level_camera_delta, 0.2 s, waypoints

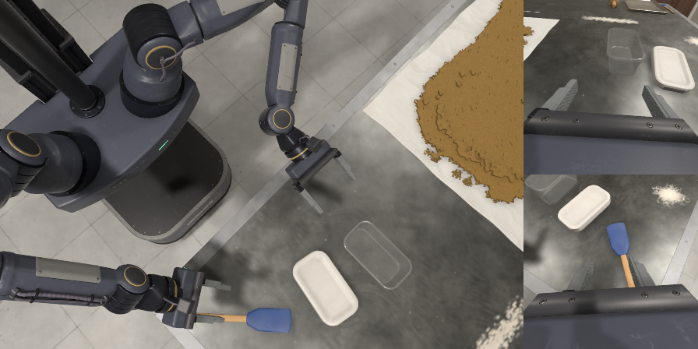R -95 935 -61, 72 68 -15, -18 -3 -98, 57. L 167 982 189, 63 39 -67, -73 0 -68, 104. Camera 1045, -1 97 23, 100 1 0

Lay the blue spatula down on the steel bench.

R486490507504504501505 L500500500
